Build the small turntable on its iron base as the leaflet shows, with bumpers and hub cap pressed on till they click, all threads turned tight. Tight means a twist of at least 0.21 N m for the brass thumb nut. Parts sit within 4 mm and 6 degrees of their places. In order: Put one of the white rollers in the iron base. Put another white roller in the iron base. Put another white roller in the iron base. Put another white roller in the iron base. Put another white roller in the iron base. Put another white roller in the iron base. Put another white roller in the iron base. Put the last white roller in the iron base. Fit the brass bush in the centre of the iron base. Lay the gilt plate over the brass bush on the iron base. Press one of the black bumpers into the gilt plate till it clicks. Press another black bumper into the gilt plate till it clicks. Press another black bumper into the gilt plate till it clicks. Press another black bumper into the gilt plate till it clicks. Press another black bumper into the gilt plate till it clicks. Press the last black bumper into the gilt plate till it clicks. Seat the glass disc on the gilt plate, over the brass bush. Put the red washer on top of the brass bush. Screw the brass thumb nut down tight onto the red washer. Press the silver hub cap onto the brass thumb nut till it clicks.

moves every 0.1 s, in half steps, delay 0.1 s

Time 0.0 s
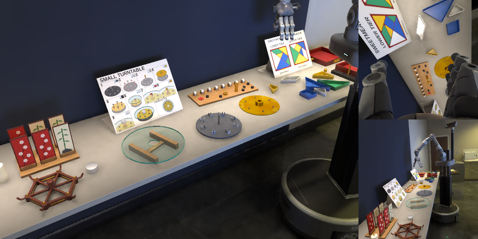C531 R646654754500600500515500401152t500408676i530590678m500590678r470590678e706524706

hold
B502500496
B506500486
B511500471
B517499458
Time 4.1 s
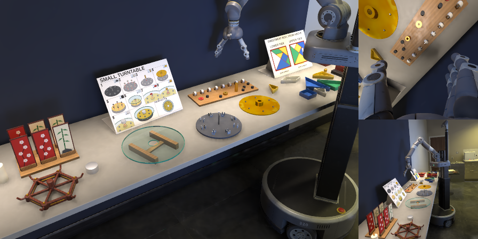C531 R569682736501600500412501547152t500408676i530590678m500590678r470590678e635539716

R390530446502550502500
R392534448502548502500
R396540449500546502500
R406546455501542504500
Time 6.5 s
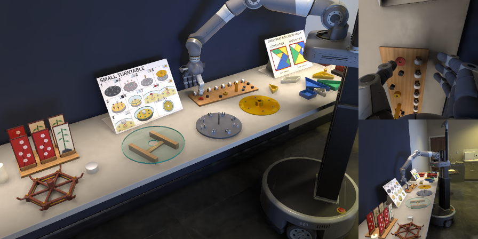C531 R515722711500600500455500589097t500433676i530553678m500554678r470553678e592591697

Rt500511500i500488500m500488500r500488500
Rt500511500i500488500m500488500r500488500
Rt500511500i500488500m500488500r500488500
Rt500511500i500488500m500488500r500488500
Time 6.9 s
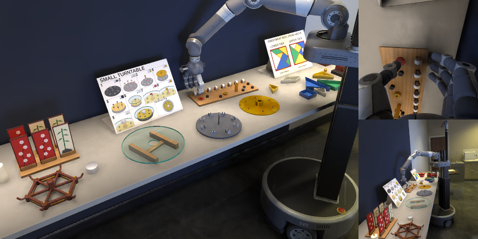C531 R515722711499600500455500589071t500445676i530539678m500539678r470539678e592591697

Rt500512500i500495500m500495500r500495500
Rt500512500i500495500m500495500r500495500
Rt500512500
Rt500512500
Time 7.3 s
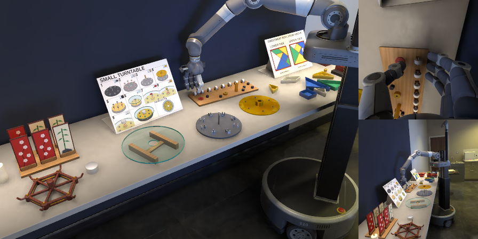C531 R515722711499600500455500589049t500458676i530530678m500531678r470530678e592591697

Rt500504499i500497499m500497499r500497499
Rt500513496i500492498m500492498r500492498
R500512500t500502500i500500501m500500501r500500501
R498524500502500498500t500510498i500497499m500497499r500497499
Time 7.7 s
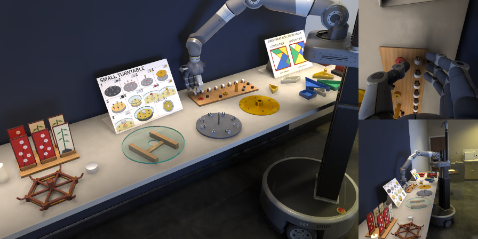C531 R515722711499600500455500589033t500469674i530525677m500525677r470525677e592591697

R498528502t500499502i500504501m500504501r500504501
R500526500
R502518500m500503501
R502512500
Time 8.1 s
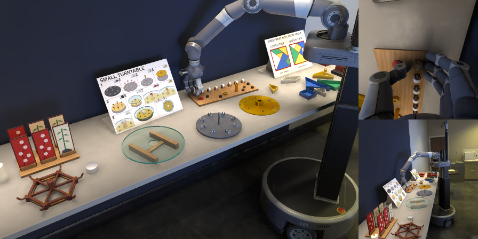C531 R515728711501600501455500589034t500470676i530528678m500528678r470528678e591596696

R500506500
hold
hold
Rt500504500i500497500m500497500r500497500
Rt500511500i500489500m500489500r500489500
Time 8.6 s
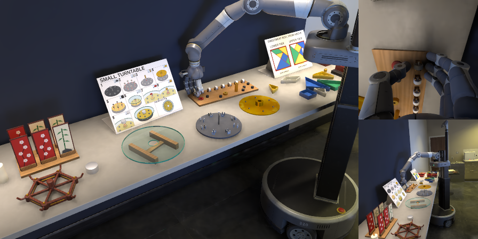C531 R515729711500600501455500589035t500469676i530528678m500528678r470528678e591597696

Rt500503499i500499500m500498500r500499500
Rt500507498i500497499m500497499r500497499
Rt500510496i500495498m500495498r500495498
Rt500511497
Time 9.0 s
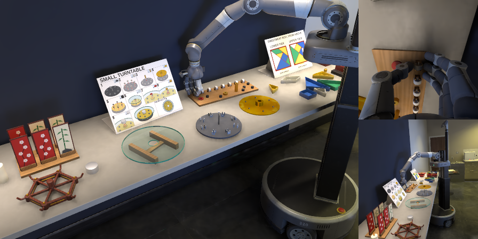C531 R515729711500600501455499589023t500477675i530523678m500523678r470523678e591597696

Rt500497502i500497501m500501501r500497501
R498500502t500497501i500503501r500503501
Rt500501500i500502501m500498500r500502501
Rt500506498i500499500m500496499r500499500
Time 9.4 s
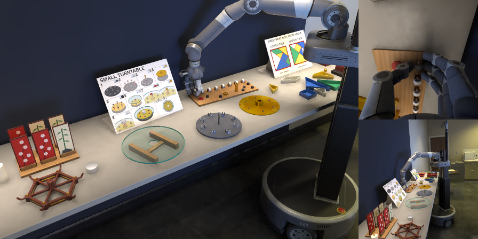C531 R515729711500600501455499589023t500477676i530520678m500523678r470520678e591597696

Rt500509497i500497499m500495498r500497499
hold
R500496502t500508497i500497499m500494498r500497499
R500474500t500507498e506478509
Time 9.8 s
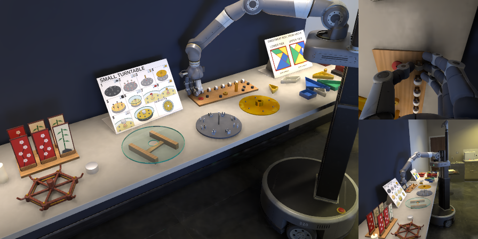C531 R515729711500600501455500589019t500480675i530518677m500522678r470518677e591597696

R500448498e507458507
R500420478500496500500
R498406449500490500500i500499500m500492498r500499500
R495420415500484498500m500491498
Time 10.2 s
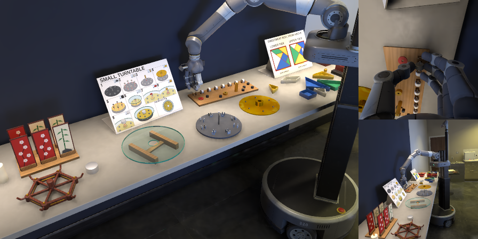C531 R515716708500600501453499588019t500481674i530517677m500523678r470517677e592588696

R496452389500478498500
R497480372500474498500
R499496370500472498500
R505502371500472498500
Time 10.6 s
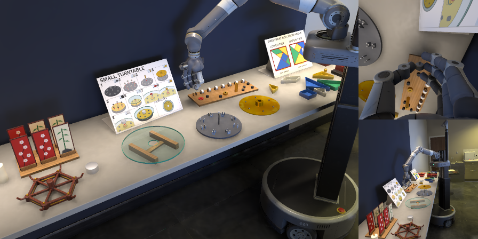C531 R514706683500600501438499579019t500481674i530516677m500523679r470516677e593577685

R510500374500474498500
R516498373498474500500
R521500371498474500500
R530500376500474500500e503492444
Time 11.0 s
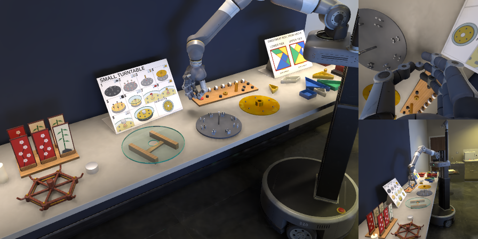C531 R516706655500600500423500564019t500481674i530516677m500523679r470516677e592576671

R535500377500474500500e506492446
R539500378500476500500i500499500m500490497r500499500
R543502379500476500500
R546504383498476500500
